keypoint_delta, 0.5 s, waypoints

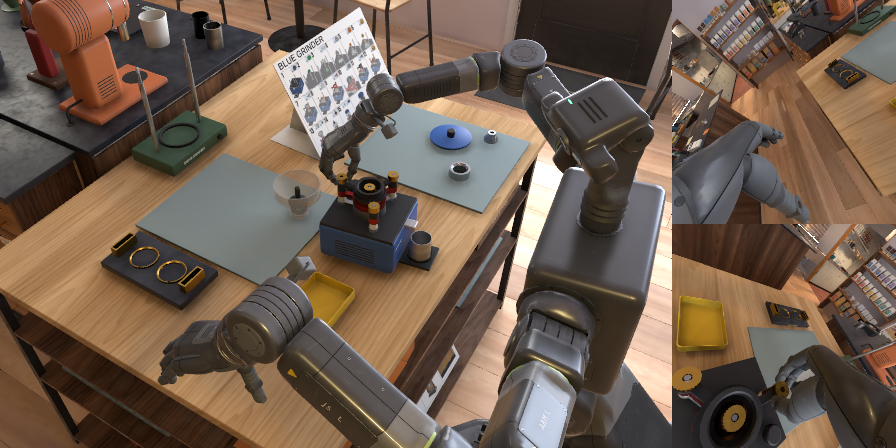R -9 954 1194, 1 100 0, -97 1 -24, 16, tips 15 31 124, 23 62 125, 6 61 125, -10 42 56, -22 42 51. L -169 733 497, 0 100 0, 90 0 -44, 96, tips 15 12 123, 21 -106 124, 4 -106 125, -13 -107 122, -28 -104 102. Base. Camera 1142, -2 68 73, 100 2 0

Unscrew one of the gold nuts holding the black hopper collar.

R501500501476501507520500490t499517494i499493498m500492497r500501499l501500501 L499500500 B500500500
